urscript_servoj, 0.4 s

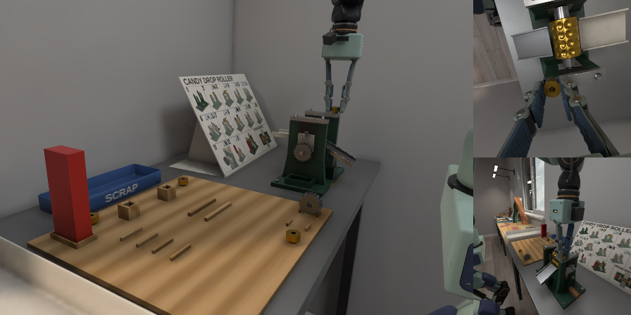R joints 52 27 3 90 -1 64 -143, 366 -395 205, 0 1 -100, 100 7 0, 23. Torso joints 326. Base. Camera 150 548 312, 47 -84 -28, -87 -49 3
servoj([0.9126, 0.4640, 0.0599, 1.5628, -0.0247, 1.1254, -2.4907])
rq_move(212)
set_torso([0.326])
set_base([0.000, 0.000, 0.0000])

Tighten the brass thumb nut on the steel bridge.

servoj([0.7843, 0.4635, -0.1104, 1.5656, 0.0543, 1.1228, -1.6830])
rq_move(232)
